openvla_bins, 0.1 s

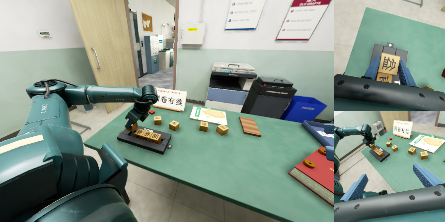R 302 51 198, -58 4 81, 79 -23 57, 110. L -180 61 558, -54 59 60, 34 -50 79, 42. Base. Camera 441, 0 -85 -53

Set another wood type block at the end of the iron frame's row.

128 128 128 128 128 128 255 128 133 131 128 128 128 74 128 128 128
